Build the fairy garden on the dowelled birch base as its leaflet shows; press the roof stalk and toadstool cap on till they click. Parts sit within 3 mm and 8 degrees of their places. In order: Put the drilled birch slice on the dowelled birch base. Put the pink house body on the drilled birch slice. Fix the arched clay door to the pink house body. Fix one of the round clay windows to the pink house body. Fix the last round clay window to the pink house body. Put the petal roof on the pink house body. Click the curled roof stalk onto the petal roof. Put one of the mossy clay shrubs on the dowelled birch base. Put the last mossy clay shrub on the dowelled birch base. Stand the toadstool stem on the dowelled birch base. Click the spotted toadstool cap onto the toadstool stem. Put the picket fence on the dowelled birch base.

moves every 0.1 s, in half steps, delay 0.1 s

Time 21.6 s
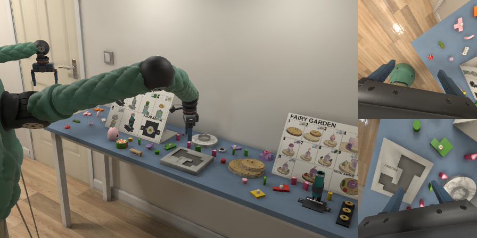C521 R514675631500600501487499599072e482567519 L310637721500600500599500515110e198599663

R400490544501472502500
R399492542500472500500
R402492542500472500500
R399492545498472501500
R399492545500472500500
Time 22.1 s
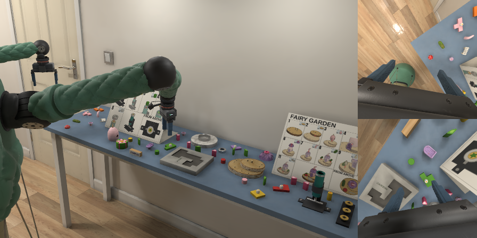C521 R487674643499600500461499592072e484568524 L310637721500600500599500515110e198599663

R398492544501472502500
R402490542501474502500
R398490544500472500500
R398490544500472500500
R396490545500472500500
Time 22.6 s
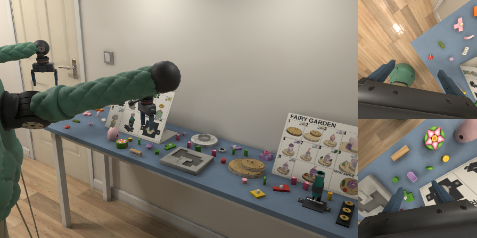C521 R460672655500600500439500579072e488574536 L310637721500600500599500515110e198599663

R399490545501472502500
R399490545501472502500
R402488542500472500500
R401488541500472500500
R399490542500472500500
